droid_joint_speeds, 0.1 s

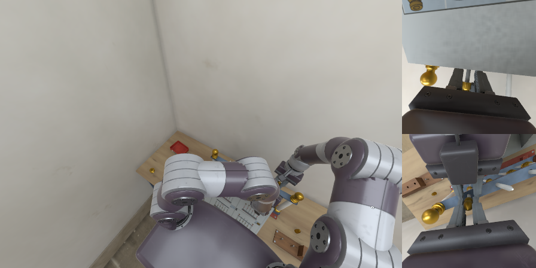R joints -7 37 13 98 4 40 16, 438 -132 293, -15 3 -99, 22 98 0, 20. L joints -53 21 65 78 44 -40 -14, 425 -128 257, 75 -25 -61, 33 94 1, 28. Torso joints 859. Base. Camera 8 41 972, 55 36 -76, 55 -84 0

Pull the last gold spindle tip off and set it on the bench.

[0.00, 0.00, 0.00, 0.00, 0.00, 0.00, 0.00, 1.00, 0.00, 0.01, -0.02, 0.00, 0.02, 0.02, -0.03, 1.00, 0.000, 0.000, 0.000, 0.00]
